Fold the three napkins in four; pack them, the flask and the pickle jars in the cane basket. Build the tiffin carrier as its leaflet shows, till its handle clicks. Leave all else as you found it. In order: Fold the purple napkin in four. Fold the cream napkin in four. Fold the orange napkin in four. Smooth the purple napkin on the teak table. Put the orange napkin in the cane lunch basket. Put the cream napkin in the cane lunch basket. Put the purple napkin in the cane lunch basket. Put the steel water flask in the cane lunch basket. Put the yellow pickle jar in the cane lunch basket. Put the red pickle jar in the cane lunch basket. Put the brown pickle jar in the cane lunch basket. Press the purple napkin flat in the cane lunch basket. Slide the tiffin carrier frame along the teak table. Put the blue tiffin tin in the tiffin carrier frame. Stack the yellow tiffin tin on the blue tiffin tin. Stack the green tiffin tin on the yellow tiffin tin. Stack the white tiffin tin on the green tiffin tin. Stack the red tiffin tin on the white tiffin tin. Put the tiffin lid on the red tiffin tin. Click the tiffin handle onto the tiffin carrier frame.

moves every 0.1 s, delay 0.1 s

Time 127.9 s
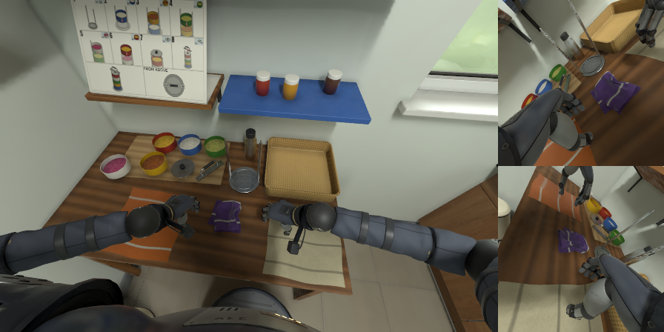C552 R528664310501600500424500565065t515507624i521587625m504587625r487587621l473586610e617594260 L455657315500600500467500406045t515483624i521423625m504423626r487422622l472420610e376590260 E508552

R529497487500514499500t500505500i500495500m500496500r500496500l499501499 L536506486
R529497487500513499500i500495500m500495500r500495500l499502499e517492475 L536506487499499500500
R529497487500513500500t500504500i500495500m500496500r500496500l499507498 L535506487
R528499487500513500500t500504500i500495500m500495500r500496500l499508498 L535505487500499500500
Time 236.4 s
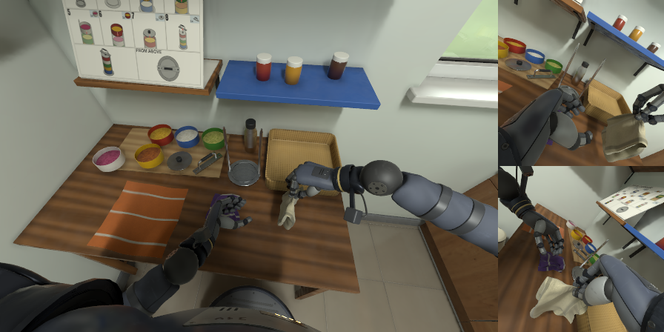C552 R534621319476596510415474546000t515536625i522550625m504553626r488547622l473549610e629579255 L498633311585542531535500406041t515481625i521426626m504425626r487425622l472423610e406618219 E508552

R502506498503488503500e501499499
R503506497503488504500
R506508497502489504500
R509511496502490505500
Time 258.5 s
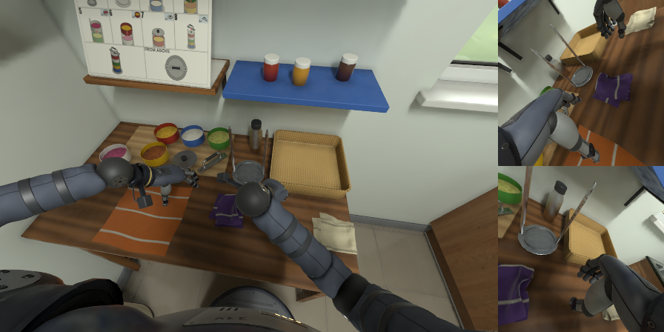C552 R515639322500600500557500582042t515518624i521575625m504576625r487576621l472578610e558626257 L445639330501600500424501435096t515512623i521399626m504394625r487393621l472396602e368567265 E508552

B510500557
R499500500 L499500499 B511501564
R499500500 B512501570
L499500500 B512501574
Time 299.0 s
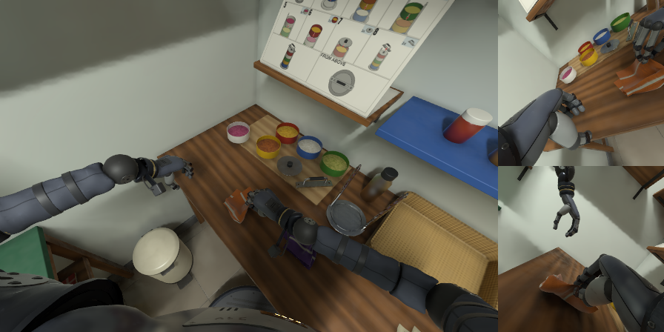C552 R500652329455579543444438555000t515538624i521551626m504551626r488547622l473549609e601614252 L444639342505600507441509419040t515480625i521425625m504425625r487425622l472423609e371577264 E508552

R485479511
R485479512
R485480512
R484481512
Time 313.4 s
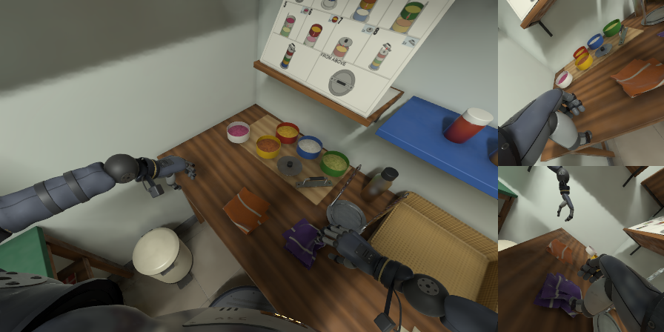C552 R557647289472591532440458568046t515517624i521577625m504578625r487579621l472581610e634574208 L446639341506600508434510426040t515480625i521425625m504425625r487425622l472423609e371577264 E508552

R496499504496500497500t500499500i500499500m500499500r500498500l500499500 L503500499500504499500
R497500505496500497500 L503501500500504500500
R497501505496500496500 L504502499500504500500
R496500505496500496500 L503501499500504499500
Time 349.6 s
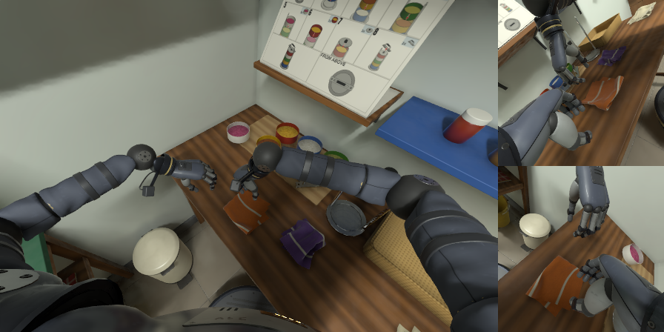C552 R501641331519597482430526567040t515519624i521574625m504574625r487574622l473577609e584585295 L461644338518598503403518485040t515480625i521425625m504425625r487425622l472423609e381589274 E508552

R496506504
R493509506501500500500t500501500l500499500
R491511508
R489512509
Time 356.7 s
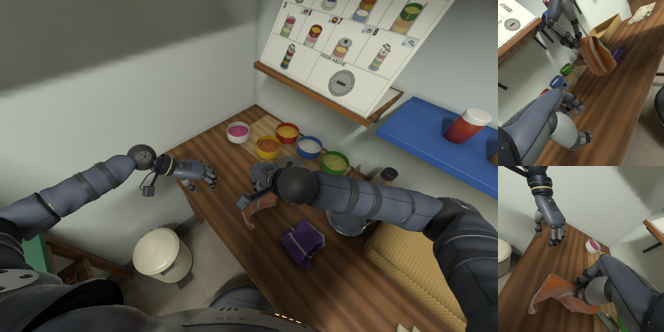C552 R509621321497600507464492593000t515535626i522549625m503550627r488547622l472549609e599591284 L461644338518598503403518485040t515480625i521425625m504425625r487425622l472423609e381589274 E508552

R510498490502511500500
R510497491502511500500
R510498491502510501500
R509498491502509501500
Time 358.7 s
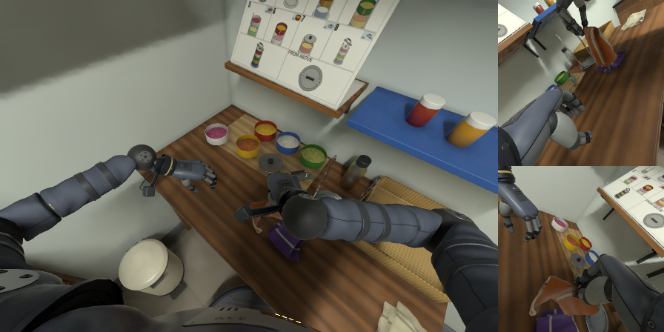C552 R518619314499599514493486599000t515535626i522549625m503550627r488547622l472549609e600595278 L461644338518598503403518485040t515480625i521425625m504425625r487425622l472423609e383589277 E508552

B500500426
L500499500 B500500424
R501500500 B500500424
B500500428
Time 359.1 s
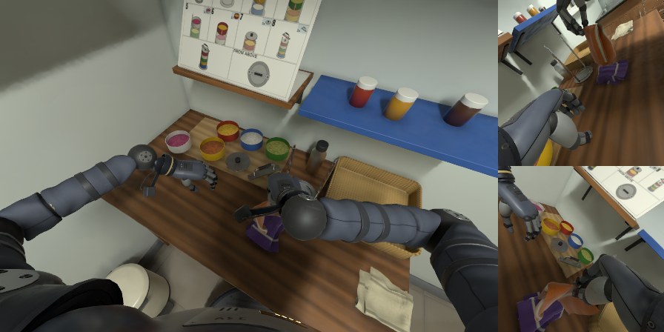C552 R518619314499599514494486599000t515535626i522549625m503550627r488547622l472549609e600595278 L462644338518598503403518485040t515480625i521425625m504425625r487425622l472423609e383589278 E508552

B500500433
B500500441
B500500450
B500500461
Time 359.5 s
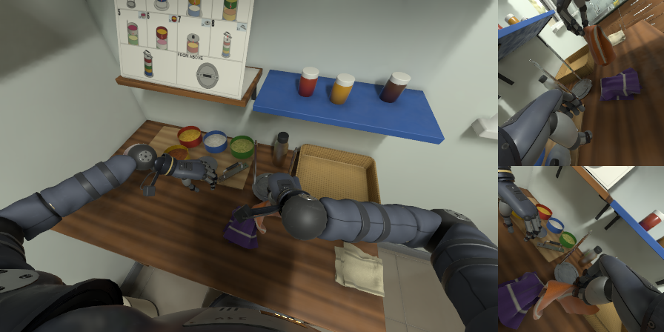C552 R518619314499599514494486599000t515535626i522549625m503550627r488547622l472549609e599595279 L462644338517598503403518485040t515480625i521425625m504425625r487425622l472423609e382589277 E508552

B500500473
R499500500 L499500499 B500500486
R498500500 L498500499
hold
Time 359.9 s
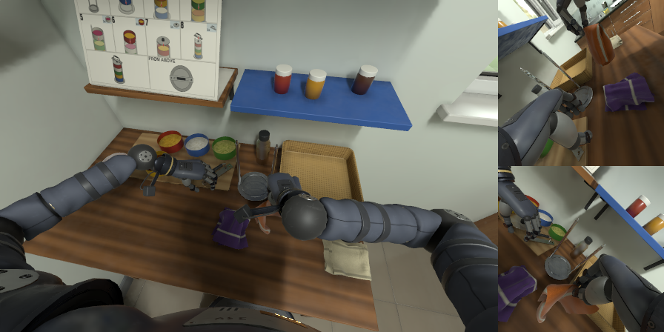C552 R518619314499599514494486599000t515535626i522549625m503550627r488547622l472549609e598595281 L461644338517598503403518485040t515480625i521425625m504425625r487425622l472423609e381589274 E508552

hold
hold
hold
hold
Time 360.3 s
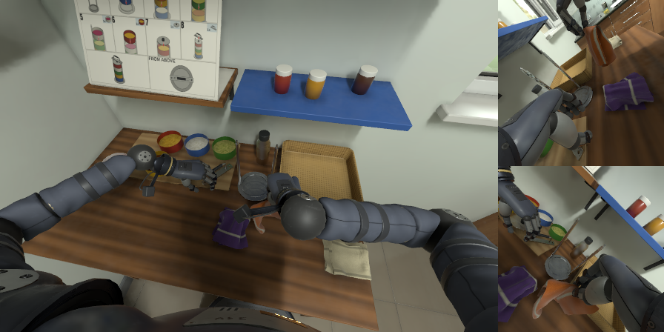C552 R517619314499599514494486599000t515535626i522549625m503550627r488547622l472549609e598595281 L461644338518598503403518485040t515480625i521425625m504425625r487425622l472423609e381589274 E508552

hold
hold
hold
hold
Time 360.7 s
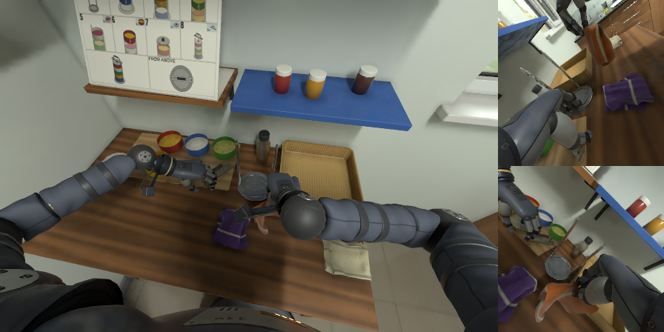C552 R517619314499599514494486599000t515535626i522549625m503550627r488547622l472549609e598595281 L461644338518598503403518485040t515480625i521425625m504425625r487425622l472423609e381589274 E508552

hold
hold
hold
hold
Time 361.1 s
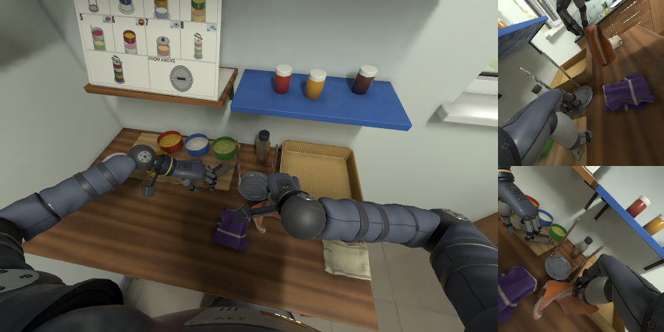C552 R517619314499599514494486599000t515535626i522549625m503550627r488547622l472549609e598595281 L461644338518598503403518485040t515480625i521425625m504425625r487425622l472423609e381589274 E508552

hold
hold
hold
hold
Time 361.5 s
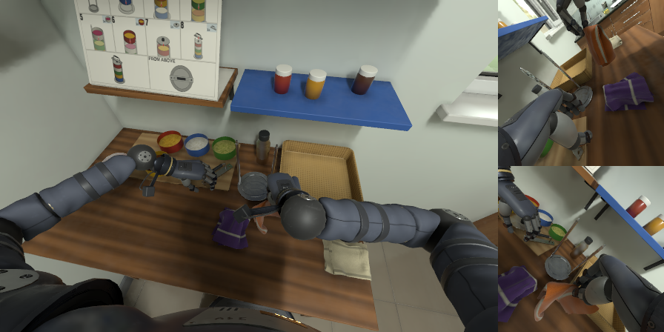C552 R517619314499599514494486599000t515535626i522549625m503550627r488547622l472549609e598595281 L461644338518598503403518485040t515480625i521425625m504425625r487425622l472423609e381589274 E508552

hold
R509499500501501500500
R518499500501502500500
R524498500501503500500
R526498500501503500500
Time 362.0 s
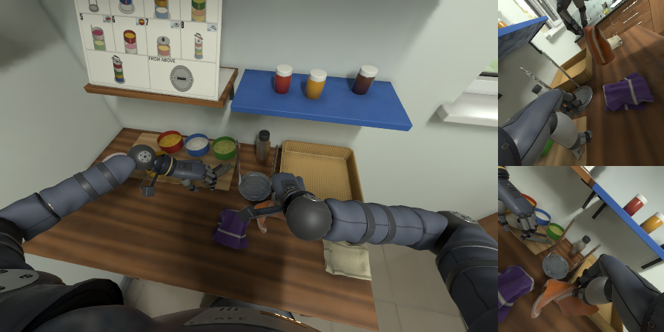C552 R523619314500599515496485599000t515535626i522549625m503550627r488547622l472549609e604594277 L461644338518598503403518485040t515480625i521425625m504425625r487425622l472423609e381589274 E508552

R528498501502503500500
R529498501502503500500e527488481
R530498501502504500500e528486480
R532498501502504500500
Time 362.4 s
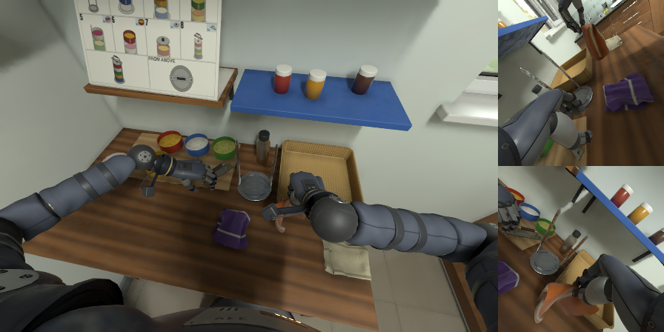C552 R535618314500598518500482598000t515535626i522549625m503550627r488547622l472549609e615589269 L461644338518598503403518485040t515480625i521425625m504425625r487425622l472423609e381589274 E508552

R534498501501504500500
R535498502501504500500
R534499505502504500500
R534499510503504500500
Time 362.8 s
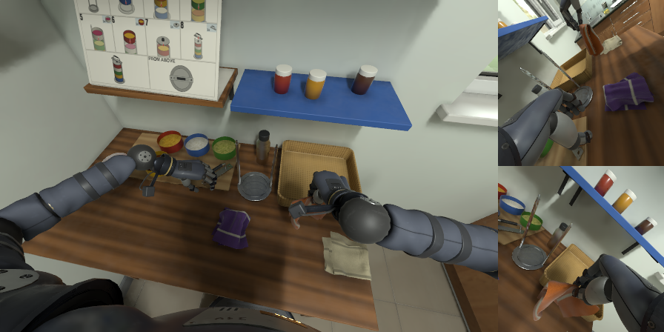C552 R550617315501598520506480598000t515535626i522549625m503550627r488547622l472549609e626582257 L461644338518598503403518485040t515480625i521425625m504425625r487425622l472423609e381589274 E508552

R534500513502504500500
R534500514502504500500
R533500514502504499500e513480482
R533500514502504499500e511482483
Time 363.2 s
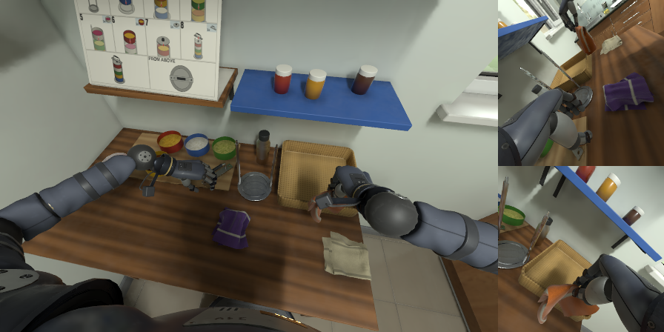C552 R564617321503597523512477596000t515535626i522549625m503550627r488547622l472549609e633574247 L461644338518598503403518485040t515480625i521425625m504425625r487425622l472423609e381589274 E508552

R532500515502503500500
R529500517502503500500
R523501522
R517502527
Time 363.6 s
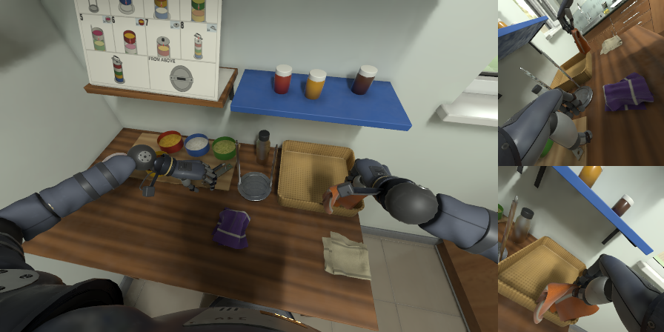C552 R578617328504597526517474595000t515535626i522549625m503550627r488547622l472549609e636570243 L461644338518598503403518485040t515480625i521425625m504425625r487425622l472423609e381589275 E508552

R514502528
R513504526
R508512517498500500500
R503520509497500500500
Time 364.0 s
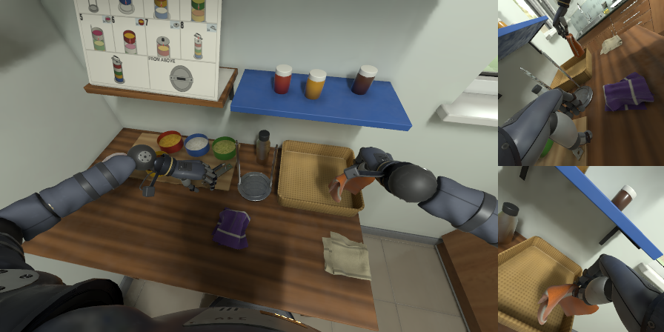C552 R584619339505597525517474595000t515535626i522549625m503550627r488547622l472549609e634572246 L461644338518598503403518485040t515480625i521425625m504425625r487425622l472423609e381589274 E508552

R501522504497500501500
R501520503497500501500
R500512502
hold
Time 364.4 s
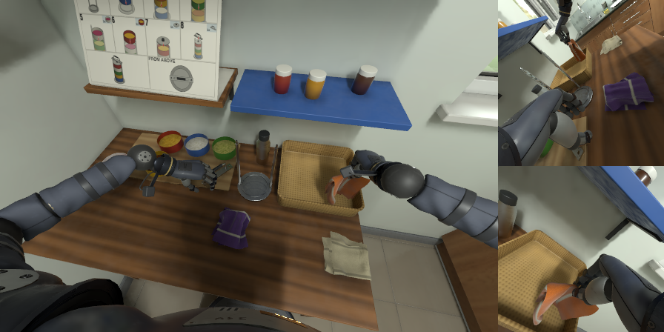C552 R584628341503598520517479596000t515535626i522549625m503550627r488547622l472549609e633575248 L461644338518598503403518485040t515480625i521425625m504425625r487425622l472423609e381589274 E508552

hold
hold
hold
hold
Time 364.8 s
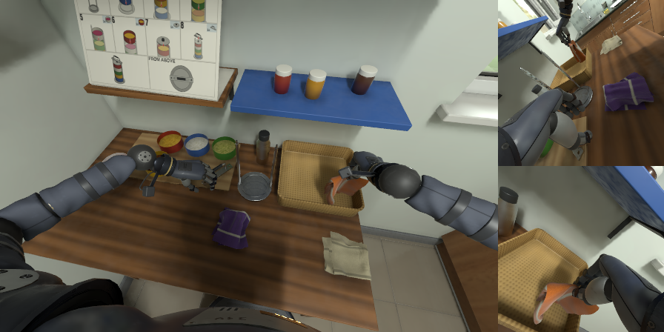C552 R584628342503598520517479596000t515535626i522549625m503550627r488547622l472549609e633575248 L461644338518598503403518485040t515480625i521425625m504425625r487425622l472423609e381589274 E508552

hold
hold
hold
hold
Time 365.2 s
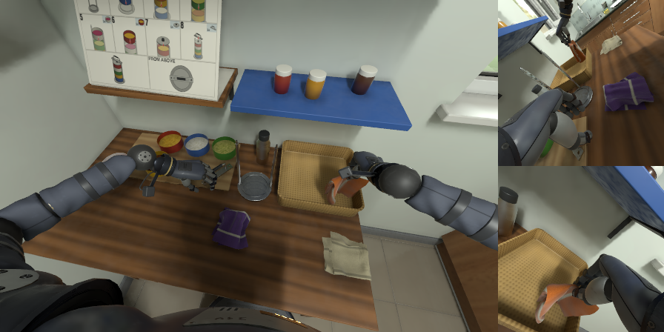C552 R584628341503598520517479596000t515535626i522549625m503550627r488547622l472549609e633575248 L461644338518598503403518485040t515480625i521425625m504425625r487425622l472423609e381589274 E508552

hold
hold
hold
hold
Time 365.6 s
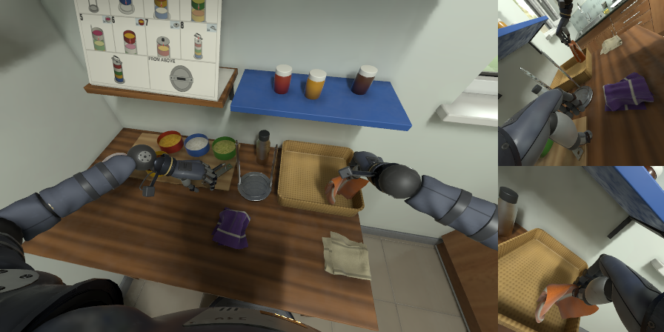C552 R584628341503598520517479596000t515535626i522549625m503550627r488547622l472549609e633575248 L461644338518598503403518485040t515480625i521425625m504425625r487425622l472423609e381589274 E508552

hold
hold
hold
hold
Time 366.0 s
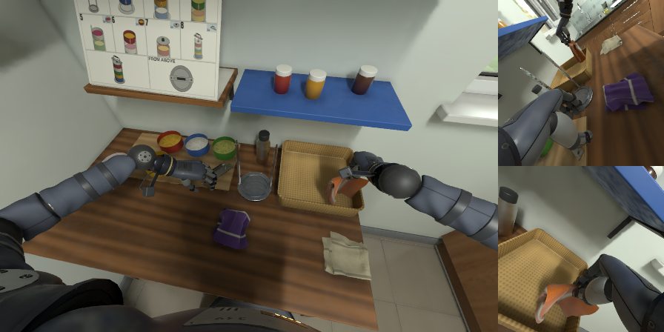C552 R584628342503598520517479596000t515535626i522549625m503550627r488547622l472549609e633575248 L461644338518598503403518485040t515480625i521425625m504425625r487425622l472423609e381589274 E508552

hold
hold
hold
hold
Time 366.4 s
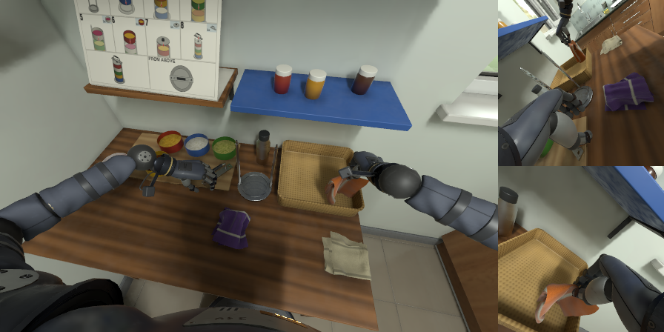C552 R584628342503598520517479596000t515535626i522549625m503550627r488547622l472549609e633575248 L461644338518598503403518485040t515480625i521425625m504425625r487425622l472423609e381589274 E508552

hold
hold
R500501500
R500503500498500500500
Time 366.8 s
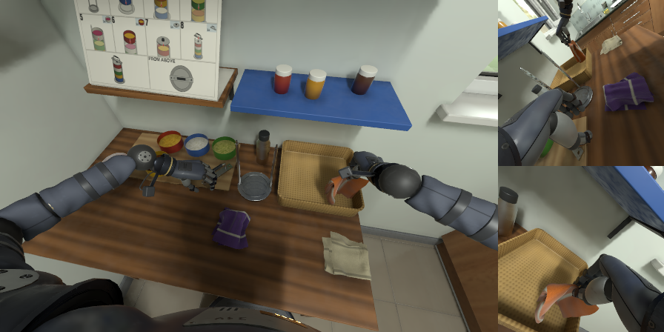C552 R584628342503598520517479596000t515535626i522549625m503550627r488547622l472549609e633575248 L461644338518598503403518485040t515480625i521425625m504425625r487425622l472423609e381589274 E508552

R500506500496500501500e499498505
R500508500495500501500e499498506
R500509500494500501500
R500511500493500501500
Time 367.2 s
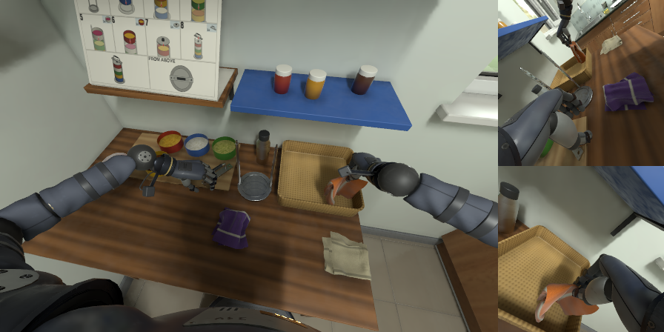C552 R584630341503599516517484597000t515535626i522549625m503550627r488547622l472549609e632574250 L461644338518598503403518485040t515480625i521425625m504425625r487425622l472423609e381589274 E508552

R500511501493500501500
R501513503493500501500
R501514506493500501500
R501515510492500501500
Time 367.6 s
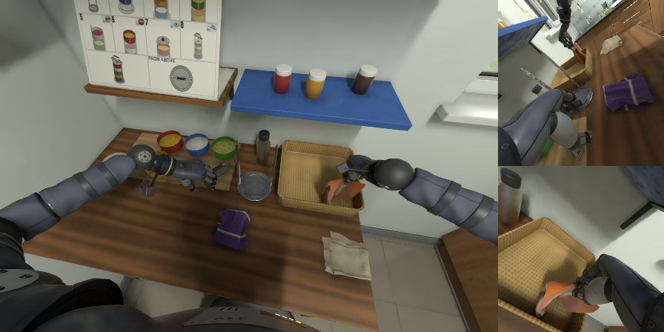C552 R584636342501600504517496598000t515535626i522549625m503550627r488547622l472549609e630576254 L461644338518598503403518485040t515480625i521425625m504425625r487425622l472423609e381589274 E508552

R501516512492500501500
R502517514493501501500
R502518515494501501500
R502518515495500501500
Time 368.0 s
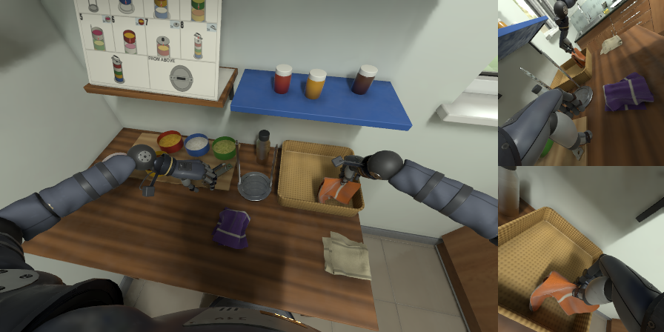C552 R585644347499600492518508598000t515536626i522549625m503550627r488547622l472549609e626579261 L461644338518598503403518485040t515480625i521425625m504425625r487425622l472423609e381589274 E508552

R503517516496500501500
R503517516496500501500
R502517516496500501500
R502516516497500500500
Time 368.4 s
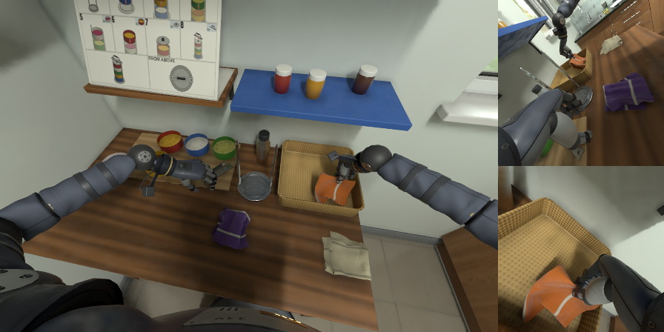C552 R586651354497599485517515597000t515536626i522549625m503550627r488547622l472549609e620582268 L461644338518598503403518485040t515480625i521425625m504425625r487425622l472423609e381589274 E508552

R502516515498500500500e487503515
R502515514498500500500
R502514514498500500500
R502513513498500500500
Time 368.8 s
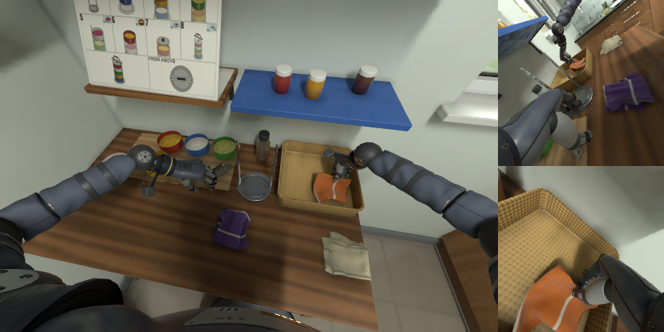C552 R587659360497598481517519597000t515536626i522550625m503550627r488547622l472549609e614584275 L461644338518598503403518485040t515480625i521425625m504425625r487425622l472423609e381589274 E508552

R502512512498500501500
R502510512
R501509510499500500500
R500505506
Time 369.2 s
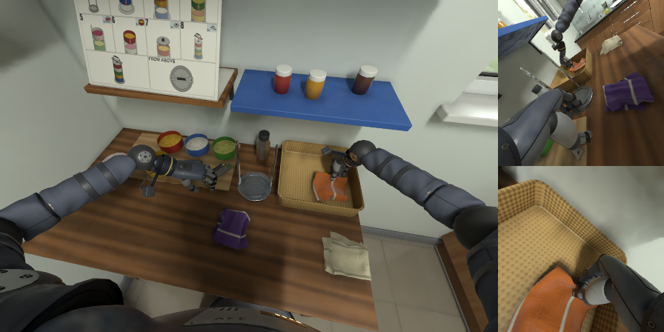C552 R588664365496598478517522596000t515536626i522550625m503550627r488547622l472549609e608586279 L461644338518598503403518485040t515480625i521425625m504425625r487425622l472423609e381589274 E508552

hold
hold
hold
hold
R501500502502500499500
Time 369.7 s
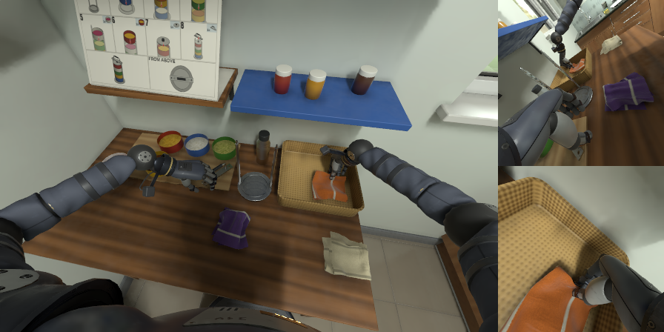C552 R588664366496597478517522596000t515536626i522550625m503550627r488547622l472549609e608586280 L461644338518598503403518485040t515480625i521425625m504425625r487425622l472423609e381589274 E508552

R501499505503500499500
R500498507504500500500
R500497508505500499500
R500497508505500499500
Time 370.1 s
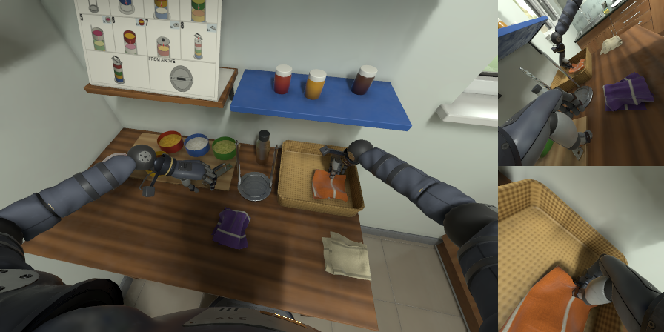C552 R588664369497598483517517597000t515536626i522550625m503550627r488547622l472549609e607587280 L461644338518598503403518485040t515480625i521425625m504425625r487425622l472423609e381589274 E508552

R500497509506500499500
R500498510506500499500
R500499510506500499500
R501500510506500499500
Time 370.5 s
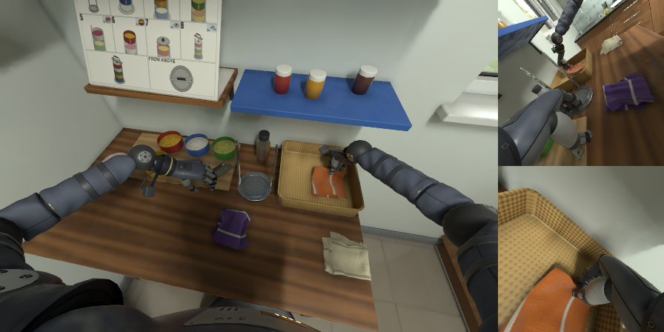C552 R588663373499600491517509598000t515536626i522550625m503550627r488547622l472549609e607587280 L461644338518598503403518485040t515480625i521425625m504425625r487425622l472423609e381589274 E508552

R501500509505500499500
R500500508505500499500
R500500507504500499500
hold
